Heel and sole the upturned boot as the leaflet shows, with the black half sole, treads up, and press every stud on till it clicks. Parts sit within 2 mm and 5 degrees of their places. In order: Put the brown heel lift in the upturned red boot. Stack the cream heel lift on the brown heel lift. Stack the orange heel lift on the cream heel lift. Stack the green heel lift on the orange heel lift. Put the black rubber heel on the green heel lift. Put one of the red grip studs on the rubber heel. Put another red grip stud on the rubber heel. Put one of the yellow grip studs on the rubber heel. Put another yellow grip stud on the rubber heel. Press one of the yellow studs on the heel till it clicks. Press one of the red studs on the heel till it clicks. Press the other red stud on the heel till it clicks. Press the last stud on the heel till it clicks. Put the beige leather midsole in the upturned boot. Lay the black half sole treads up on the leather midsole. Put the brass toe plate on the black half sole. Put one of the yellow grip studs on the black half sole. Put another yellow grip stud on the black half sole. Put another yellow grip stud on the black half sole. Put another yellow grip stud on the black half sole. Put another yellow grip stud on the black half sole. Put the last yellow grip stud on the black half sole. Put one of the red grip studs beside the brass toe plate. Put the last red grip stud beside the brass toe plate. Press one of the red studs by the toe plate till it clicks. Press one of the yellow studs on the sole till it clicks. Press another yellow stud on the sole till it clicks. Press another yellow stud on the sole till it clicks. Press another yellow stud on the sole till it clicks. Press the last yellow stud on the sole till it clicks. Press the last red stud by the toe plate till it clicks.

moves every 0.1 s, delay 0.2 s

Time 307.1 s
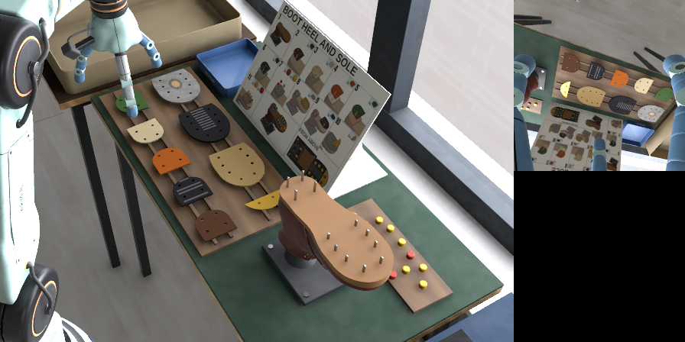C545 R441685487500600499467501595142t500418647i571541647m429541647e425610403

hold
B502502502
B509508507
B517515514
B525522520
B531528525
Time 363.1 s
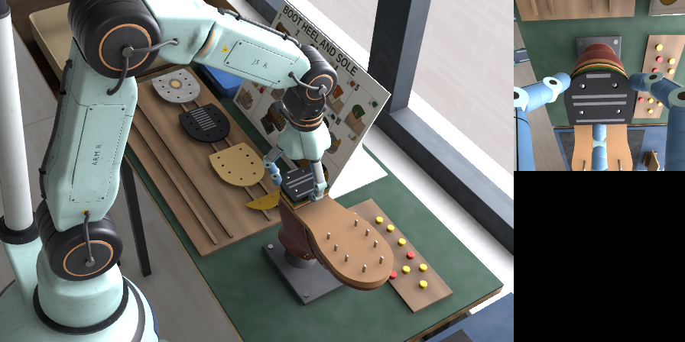C545 R522729467500600500600500496073t500456647i538523646m461522646e453622436

Rt500495500i504503500m496502500
hold
Ri503501500
hold
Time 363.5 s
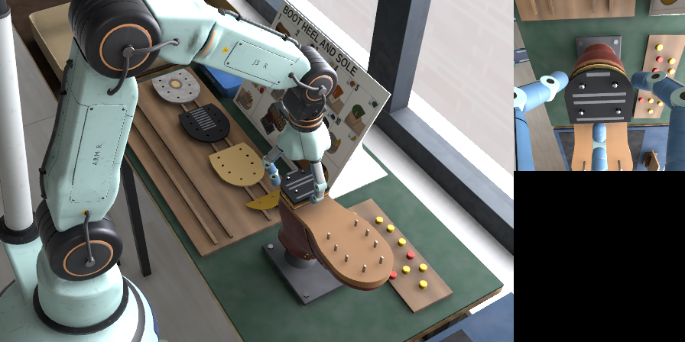C545 R522729467500600500600500496080t500452647i541525646m458524646e454622436

R500498500t500506499i495496499m506497499
R501490500t500512492i490494493m511494493
R504482499t500512491i490494492m511494492
R514480498t500512489i488493488m512493488
R528483497t500511491i490494491m510495491
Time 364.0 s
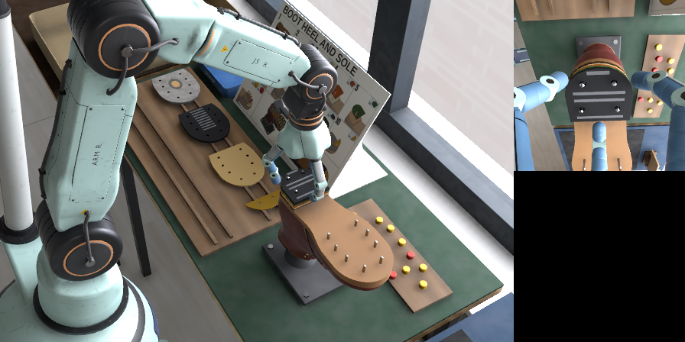C545 R522727467500600500600500496072t500456645i539522645m462522645e453622435

R546489496500499500500t500509494i490494494m509495494
R559495494500497500500t500505498i491495498m508495498
R565503492500497500500t500502500i495497500m505497500
R565511491500497499500t500502500i496498500m504497500
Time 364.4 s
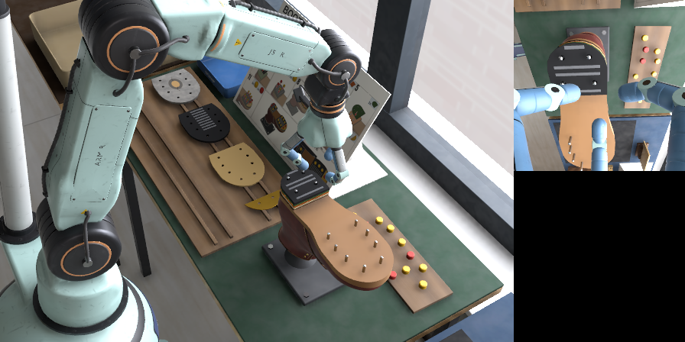C545 R534720466500600500600500497042t500471633i525514633m475514633e459624437

R561520490t500505500m503499500
R554530488499498499500t500503499i499500499m501500499
R540542486499497499500t500504499i497498498m503499498
R527552484500497499500t500503500i499499500m501500500
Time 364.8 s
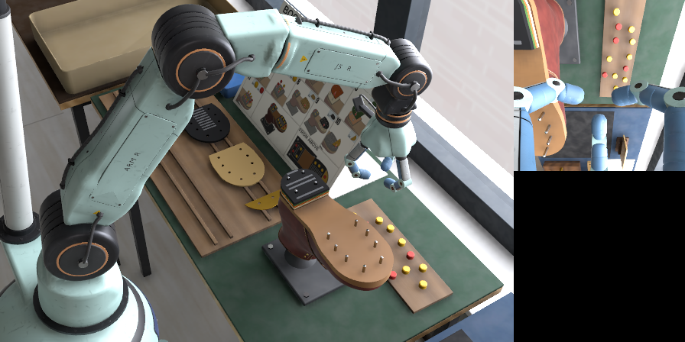C545 R561724462499600500600501501031t500474633i519511633m481511633e481636441

R513558483500497498500t500501499i498499499m502498499
R503563484500497498500t500502499i496497498m505497498
R495562485500498499500t500501500i499500500m501499500
R492559487500498499500i501501501m498501501
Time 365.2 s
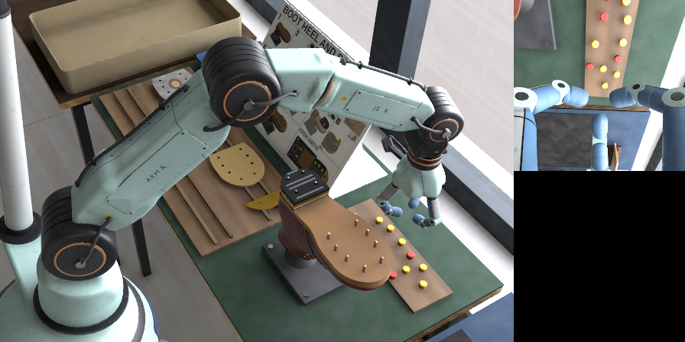C545 R574745455499600500600501505026t500478632i518510632m482511632e495649440

R493544492t500500501m497502502
R495530495
R497515498
R499505499
